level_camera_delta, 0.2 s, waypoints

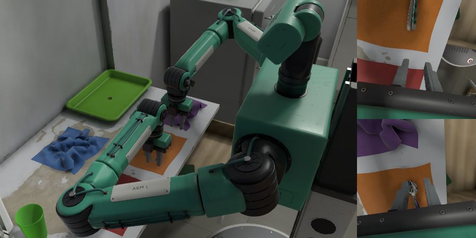R 1 868 1059, 1 100 1, 91 0 -41, 29. L -77 871 869, 0 100 0, 91 0 -41, 30. Base. Camera 1692, 0 62 78, 100 -1 0

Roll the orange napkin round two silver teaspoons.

R515525493500500500500 L512523512500500500497 B500500500
